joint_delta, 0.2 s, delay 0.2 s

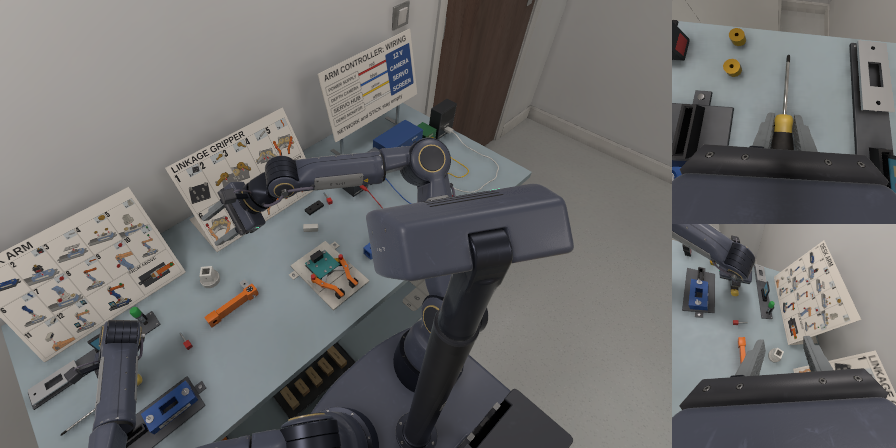R joints 12 43 68 86 125 -42 -33, 547 87 310, 45 67 -59, 85 -13 50, 55. L joints 56 67 72 81 65 -96 111, 526 504 17, 1 57 -82, 100 -2 1, 26. Torso joints 498. Base. Camera -112 228 1007, 52 -39 -76, -66 -75 -6

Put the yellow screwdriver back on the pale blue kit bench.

L500500500500501500500522 B500500500
